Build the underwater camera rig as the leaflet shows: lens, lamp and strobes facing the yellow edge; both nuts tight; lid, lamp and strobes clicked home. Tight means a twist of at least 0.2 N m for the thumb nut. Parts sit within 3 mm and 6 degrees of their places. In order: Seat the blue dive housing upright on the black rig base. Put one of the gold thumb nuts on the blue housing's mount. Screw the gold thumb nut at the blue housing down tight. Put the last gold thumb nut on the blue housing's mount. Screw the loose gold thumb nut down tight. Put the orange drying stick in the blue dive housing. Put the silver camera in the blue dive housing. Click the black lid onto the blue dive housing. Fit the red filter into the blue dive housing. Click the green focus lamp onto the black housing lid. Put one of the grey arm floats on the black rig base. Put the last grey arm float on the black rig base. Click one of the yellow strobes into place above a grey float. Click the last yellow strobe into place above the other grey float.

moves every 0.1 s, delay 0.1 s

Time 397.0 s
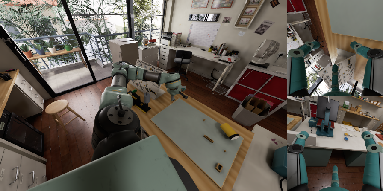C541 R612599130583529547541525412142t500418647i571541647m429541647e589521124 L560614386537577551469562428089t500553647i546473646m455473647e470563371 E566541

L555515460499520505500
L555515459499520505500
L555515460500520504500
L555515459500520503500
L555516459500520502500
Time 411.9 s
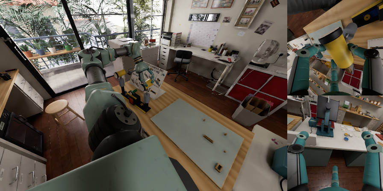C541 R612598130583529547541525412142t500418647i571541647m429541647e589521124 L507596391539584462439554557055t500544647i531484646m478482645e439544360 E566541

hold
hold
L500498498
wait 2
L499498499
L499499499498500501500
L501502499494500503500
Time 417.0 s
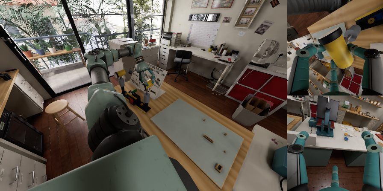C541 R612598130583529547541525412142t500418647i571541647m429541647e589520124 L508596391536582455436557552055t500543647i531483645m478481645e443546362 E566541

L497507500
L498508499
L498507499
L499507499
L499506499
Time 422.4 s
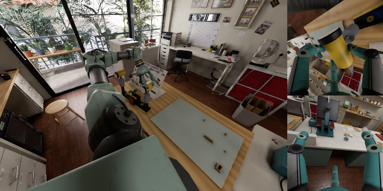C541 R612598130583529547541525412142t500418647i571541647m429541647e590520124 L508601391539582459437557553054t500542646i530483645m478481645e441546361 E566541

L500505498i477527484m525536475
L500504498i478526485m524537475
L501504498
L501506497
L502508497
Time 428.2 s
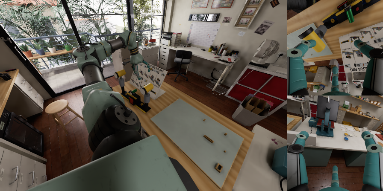C541 R612598130583529547541525412142t500418647i571541647m429541647e590521124 L494588414526597502427518566109t500563647i554469647m446469647e436540358 E566541

L488495523523497508500
L487495523523497508500
L488495523524497508500
L487495523524497508500e492498494
L488495522523497507500e493500495
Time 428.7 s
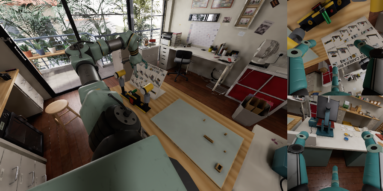C541 R612598130583529547541525412142t500418647i571541647m429541647e590521124 L489586424513593534424487564109t500563647i554469647m446469647e432537354 E566541

L488495521522497507500e494501496
L490496520520497507500
L492496517517498506500
L493497513513498504500
L495498507509499502500
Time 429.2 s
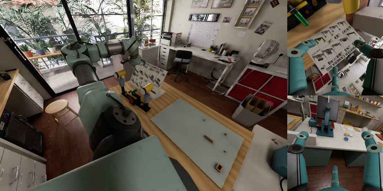C541 R612598130583529547541525412142t500418647i571541647m429541647e590520125 L484584434503579561424462553109t500563647i554469647m446469647e430537353 E566541

hold
L498498500
hold
hold
hold
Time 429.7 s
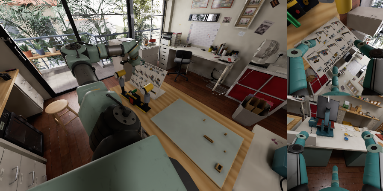C541 R612598130583529547541525412142t500418647i571541647m429541647e590520125 L483584436501574567425457549109t500563647i554469647m446469647e429537352 E566541

hold
hold
hold
hold
hold
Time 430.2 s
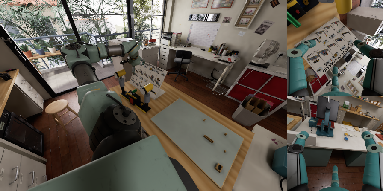C541 R612598130583529547541525412142t500418647i571541647m429541647e590520124 L483584436501575567424457549109t500563647i554469647m446469647e429537352 E566541

hold
hold
hold
hold
hold
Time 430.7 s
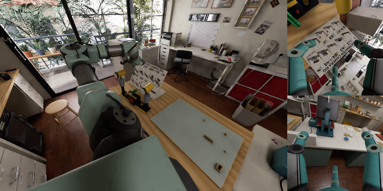C541 R612598130583529547541525412142t500418647i571541647m429541647e590520124 L483584436501575567424457549109t500563647i554469647m446469647e429537352 E566541

done
